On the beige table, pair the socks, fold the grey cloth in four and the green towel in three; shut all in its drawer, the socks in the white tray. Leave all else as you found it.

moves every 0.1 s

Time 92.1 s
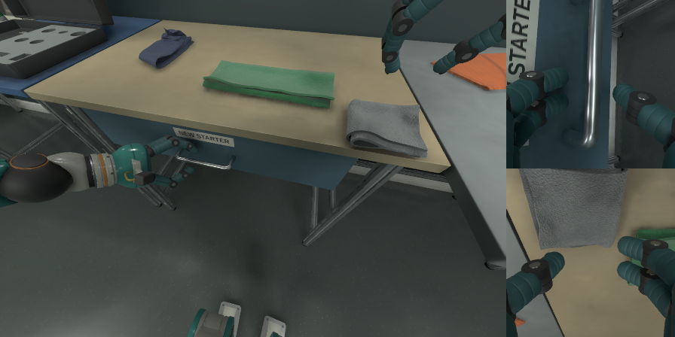C554 R554524311507597525404500526043t500470646i512530647m488530647e609474251 L460581315569548554485582445036t500527645i512474647m488474646e372511243 E515554

L500500500
Lt500497500i500505499m500503500
Lt500496500i500506499m500504500
Lt500496501i500506500
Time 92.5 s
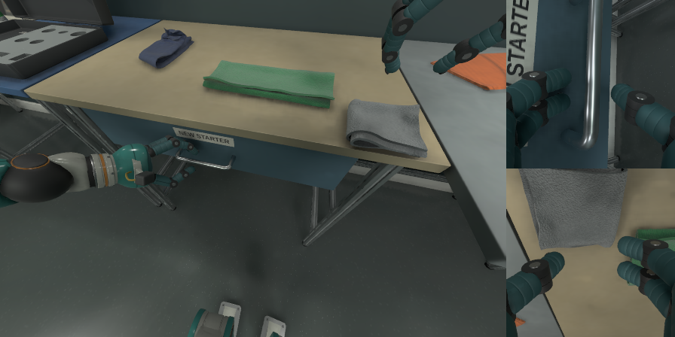C554 R554524311507597525404500526043t500470646i512530647m488530647e609474251 L460581315569549554485582445031t500525645i512478646m488476646e372511244 E515554

Lt500496500i500505500m500504500
Lt500495500i500505500m500504500
Lt500495500i500505500m500504500
Lt500495500i500505500m500504500
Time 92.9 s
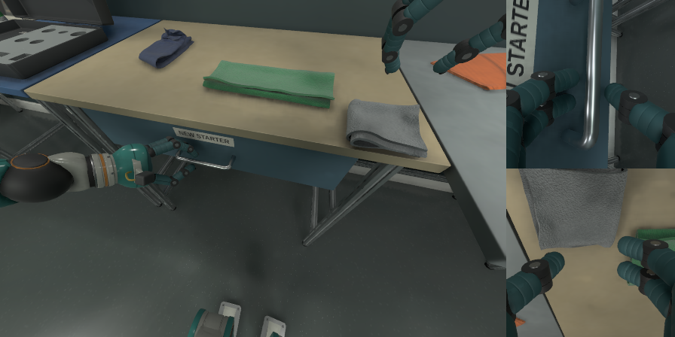C554 R554524311507597525404500526043t500470646i512530647m488530647e609474251 L460581315569549554485582445020t500519645i512484647m488481646e372511244 E515554

Lt500495500i500505500m500504500
Lt500495500i500505500m500504500
Lt500495500i500505500m500504500
Lt500499500i500505500m500504500
